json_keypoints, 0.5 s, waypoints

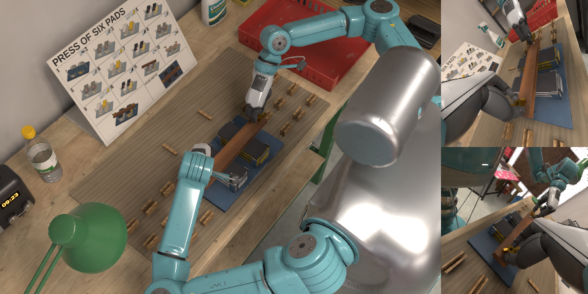R 432 -126 1003, 0 0 -100, -15 99 0, 5, tips 16 32 124, 16 61 125, 7 44 67. L 431 113 1004, 0 0 -100, -67 74 1, 5, tips 16 -32 124, 16 -60 125, 7 -45 62. Base. Camera -11 597 2107, 35 -43 -83, -79 -62 0
{"right": {"points": [431.8, -126.6, 1122.5, 434.1, -138.7, 1002.5, 430.3, -113.7, 1002.6], "thumb": [16.2, 32.1, 124.1], "index": [15.5, 60.7, 124.9], "middle": [6.8, 44.0, 67.4]}, "left": {"points": [431.0, 112.9, 1124.0, 422.2, 122.8, 1004.0, 439.0, 104.0, 1003.9], "thumb": [15.9, -32.4, 124.3], "index": [16.0, -60.3, 124.9], "middle": [6.8, -44.8, 62.3]}, "base": [0.0, 0.0, 0.000]}

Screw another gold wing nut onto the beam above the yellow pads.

{"right": {"points": [435.1, -128.9, 1126.9, 436.8, -142.9, 1007.0, 432.4, -115.5, 1006.9], "thumb": [16.3, 30.1, 124.3], "index": [15.5, 63.1, 125.1], "middle": [6.8, 43.9, 67.5]}, "left": {"points": [419.9, 111.3, 1127.3, 410.4, 121.1, 1007.2, 428.7, 100.4, 1007.3], "thumb": [15.9, -31.3, 124.3], "index": [15.9, -61.8, 124.9], "middle": [6.8, -44.8, 62.2]}, "base": [0.2, 0.0, 0.000]}
